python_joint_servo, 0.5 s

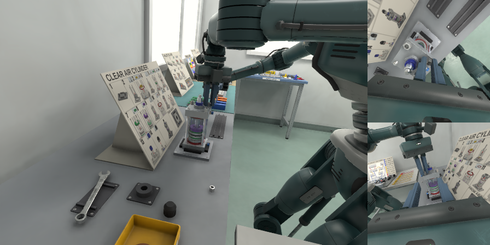R joints 29 68 -51 85 -12 71 -112, 424 -256 967, 12 99 -1, 99 -12 0, 40. L joints 87 -1 -93 81 87 -87 -162, 418 -91 950, 1 1 -100, -91 -42 -1, 12. Torso joints 418. Base. Camera 376 608 1143, 16 -92 -37, -98 -20 7
right.servo_j([0.502, 1.178, -0.898, 1.485, -0.206, 1.235, -1.957])
right.gripper.move(0.040)
left.servo_j([1.523, -0.024, -1.628, 1.422, 1.519, -1.514, -2.833])
left.gripper.move(0.012)
torso.move(0.418)
base.move(0.000, 0.000, 0.000)

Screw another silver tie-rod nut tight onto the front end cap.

right.servo_j([0.503, 1.182, -0.896, 1.491, -0.204, 1.233, -1.953])
left.servo_j([1.530, -0.026, -1.629, 1.419, 1.526, -1.518, -2.721])
left.gripper.move(0.027)
torso.move(0.416)
